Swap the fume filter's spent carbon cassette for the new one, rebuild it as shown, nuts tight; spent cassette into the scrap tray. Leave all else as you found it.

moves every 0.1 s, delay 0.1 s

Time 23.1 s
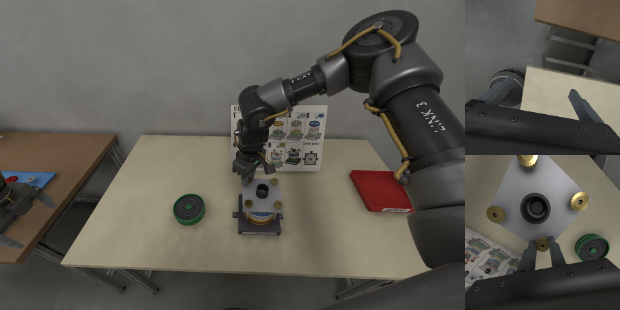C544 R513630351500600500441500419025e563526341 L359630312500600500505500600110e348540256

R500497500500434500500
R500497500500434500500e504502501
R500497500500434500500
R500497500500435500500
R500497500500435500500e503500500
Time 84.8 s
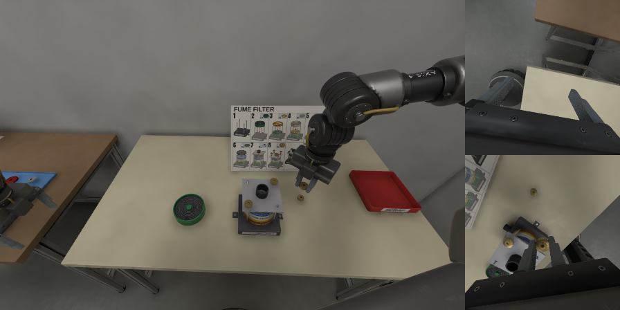C544 R556618337499600500568501427024e610528328 L358631312500600500505500600110e348540257

R537537517500555499500e522526490
R528548512500555499500e514530496
R520554509500556500500e508533500
R513558506501556500500
R509558505501554500500
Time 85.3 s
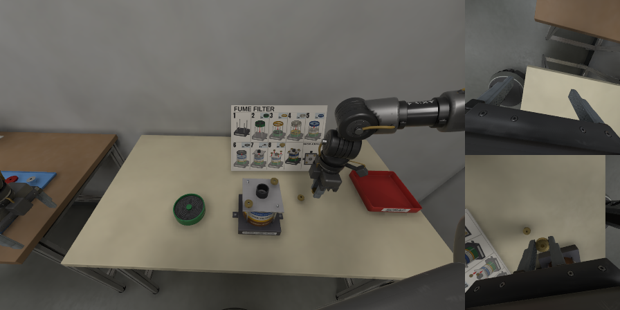C544 R572638344500600499480499402024e622541323 L359630312500600500505500600110e349540257

R504552502501548500500
R502543501501540500500
R499532500501530500500
R499522500501521500500
R499514500500512500500
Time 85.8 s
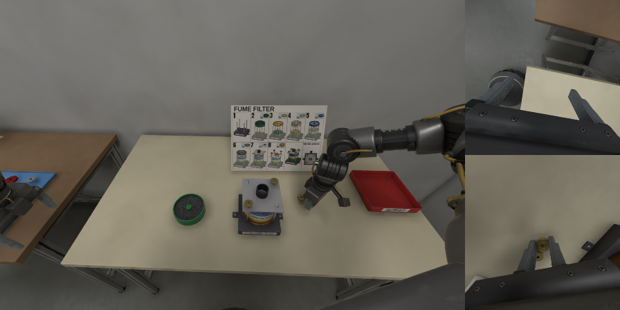C544 R574660345500600500422500438024e621556325 L359630312500600500505500600110e348540256

R500510500500506500500
R500506500
R499504500
hold
hold
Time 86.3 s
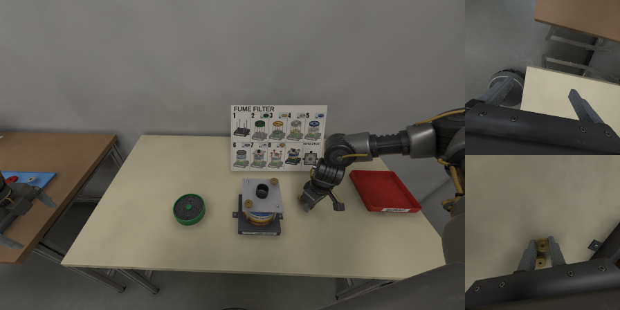C544 R574664345500600500417500444024e620559326 L358630312500600500505500600110e348540257

hold
R500503500e499499501
R500506500e499501501
R500509500e499503501
R500509500500500500514e499504501
R500506500
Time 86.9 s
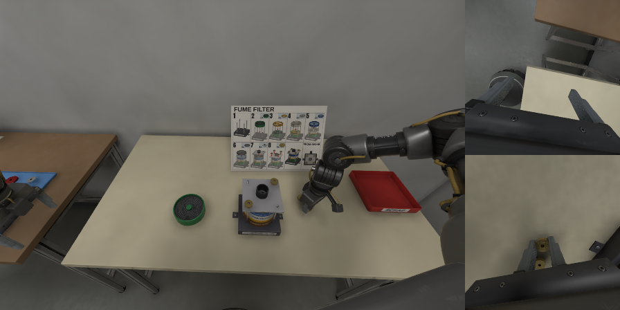C544 R573666345500600500417500444024e619560326 L359631312500600500505500600110e349540257

hold
hold
hold
hold
R500488500
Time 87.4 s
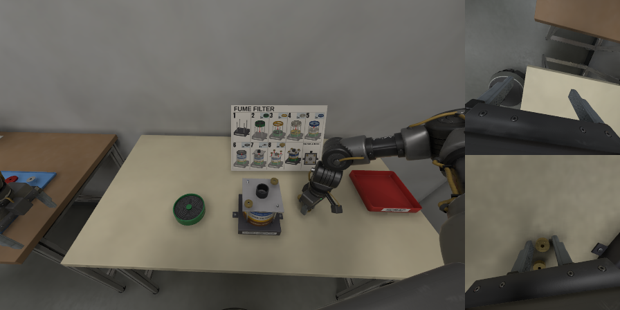C544 R573667345500600500417500444038e618561327 L359630312500600500505500600110e348540257

R500475500500504500500
R499458500500520501500
R498448499500538500500
R496441499500550500500e508468493
R493439497499554500500
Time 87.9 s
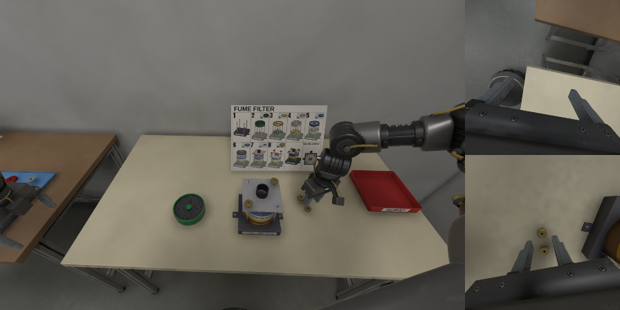C544 R573650345500600501404500474038e622554324 L358630312500600500505500600110e348540257

R487439496499555500500e498462498
R480441494499556500500e490461502
R470447492499556500500e477454508
R460456489499556500500e468457513
R450471486499556500500e457468520
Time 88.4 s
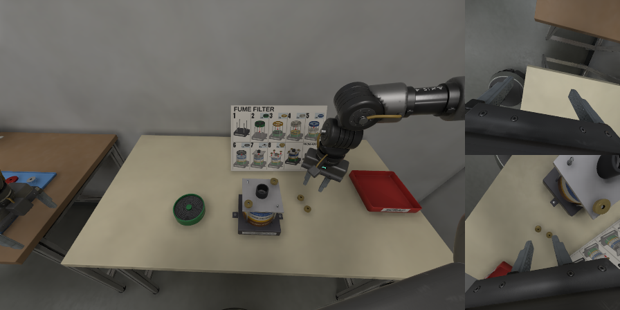C544 R564623343499600501421499561038e620536324 L358630312500600500505500600110e348540257

R443486484499556500500e449481525
R440496484499555500500e443489527
R439499484499555500500e440493526
R439500483499556501500e438495522
R440500483500555501500e437495517
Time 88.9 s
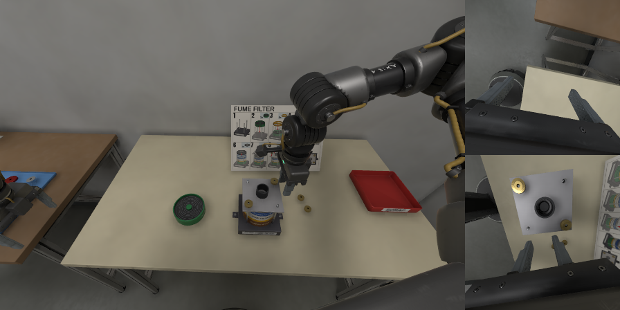C544 R536617335500600501502499600038e595525335 L359630312500600500505500600110e349540256

R445502484500551501500
R452505487500544501500
R467509491499534501500
R480511495499523501500
R492511498500514500500
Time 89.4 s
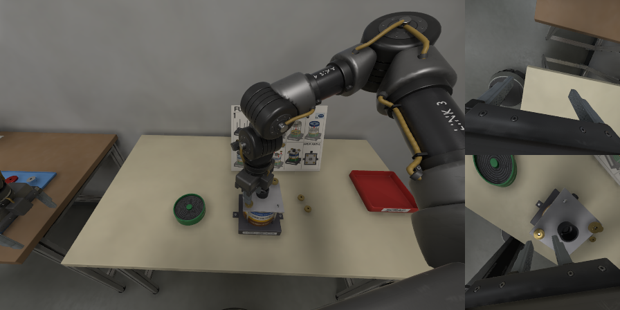C544 R514620329500600500569500573038e569526341 L359631312500600500505500600110e349540257

R498510499500507500500
R500507499500503500500
R500505499
R500502500
hold
